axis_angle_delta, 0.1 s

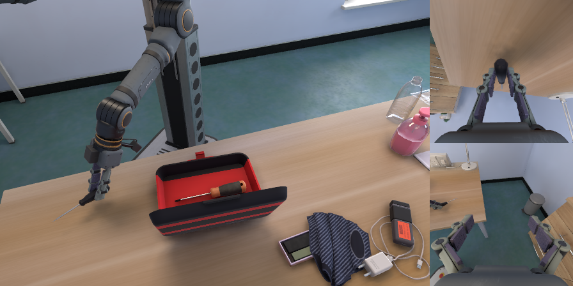R 614 -232 319, 75 43 -50, 51 -86 4, 106. L 597 220 60, 47 -16 -87, 31 95 -1, 24. Camera 842 727 692, -61 -34 -71, -47 88 -2

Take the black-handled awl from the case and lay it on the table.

right position: 0.0 0.0 0.0; rotation: 0.31 -0.59 0.75 0.1
left position: 2.2 -2.9 -2.4; rotation: 0.08 -0.20 0.98 3.1; gripper: 1.5
